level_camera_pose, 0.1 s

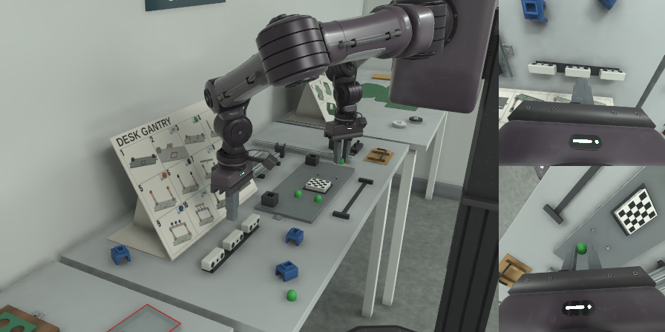R 293 554 1388, 0 100 0, -90 0 -43, 19. L -29 527 970, 0 100 1, -45 1 -89, 0. Base. Camera 1399, 1 39 92, 100 -2 0
R573639597500600500410500457019 L493632492500600501455501411000 B500500500

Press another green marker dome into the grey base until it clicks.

R566637597500600500426500433000 L493632492500600501455500411000
